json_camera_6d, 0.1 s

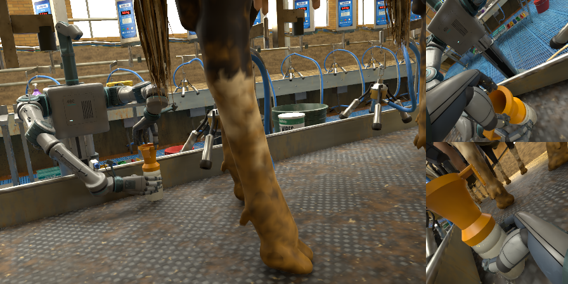R -249 155 1521, 49 3 87, 87 2 -49, 63, tips 16 6 123, 22 84 123, 4 84 123, -13 85 120, -28 78 107. L -257 14 1501, 8 98 20, 72 8 -69, 53, tips 16 -13 122, 21 -80 123, 4 -82 123, -13 -77 119, -27 -84 105. Camera 664, -9 -97 -21
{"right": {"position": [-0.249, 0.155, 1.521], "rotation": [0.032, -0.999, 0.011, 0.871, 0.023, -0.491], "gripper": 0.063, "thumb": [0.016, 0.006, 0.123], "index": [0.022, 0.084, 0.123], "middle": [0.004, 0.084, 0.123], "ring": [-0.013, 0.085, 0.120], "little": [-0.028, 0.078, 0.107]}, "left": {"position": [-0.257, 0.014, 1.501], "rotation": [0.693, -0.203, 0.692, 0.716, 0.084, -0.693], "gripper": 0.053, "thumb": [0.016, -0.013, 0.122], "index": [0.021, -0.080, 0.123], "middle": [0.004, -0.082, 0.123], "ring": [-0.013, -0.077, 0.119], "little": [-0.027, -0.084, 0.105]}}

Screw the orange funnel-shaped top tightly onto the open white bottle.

{"right": {"position": [-0.248, 0.154, 1.522], "rotation": [0.029, -1.000, 0.012, 0.871, 0.020, -0.490], "gripper": 0.048, "thumb": [0.014, 0.038, 0.115], "index": [0.021, 0.064, 0.121], "middle": [0.004, 0.072, 0.122], "ring": [-0.013, 0.080, 0.120], "little": [-0.028, 0.078, 0.107]}, "left": {"position": [-0.258, 0.017, 1.501], "rotation": [0.818, -0.191, 0.542, 0.568, 0.127, -0.813], "gripper": 0.039, "thumb": [0.013, -0.042, 0.114], "index": [0.020, -0.062, 0.121], "middle": [0.005, -0.070, 0.121], "ring": [-0.012, -0.071, 0.119], "little": [-0.027, -0.089, 0.104]}}
